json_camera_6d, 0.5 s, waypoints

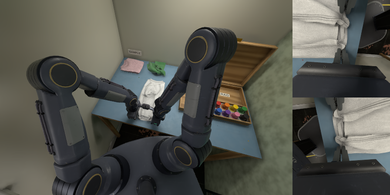R 53 153 724, -12 51 85, 26 -81 52, 4. L -62 126 739, 12 56 82, -26 81 -52, 4. Base. Head -15 57. Camera 706, 0 -54 -84
{"right": {"position": [0.053, 0.153, 0.724], "rotation": [-0.957, -0.287, 0.038, 0.264, -0.812, 0.520], "gripper": 0.004}, "left": {"position": [-0.062, 0.126, 0.739], "rotation": [0.958, 0.152, -0.242, -0.260, 0.812, -0.523], "gripper": 0.004}, "base": [0.000, 0.000, 0.000], "head": [-0.261, 0.995]}

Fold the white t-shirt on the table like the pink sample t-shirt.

{"right": {"position": [0.054, 0.151, 0.727], "rotation": [-0.957, -0.286, 0.038, 0.263, -0.811, 0.522], "gripper": 0.001}, "left": {"position": [-0.061, 0.125, 0.743], "rotation": [0.958, 0.153, -0.241, -0.261, 0.812, -0.523], "gripper": 0.001}, "base": [0.000, 0.000, 0.000], "head": [-0.259, 0.995]}
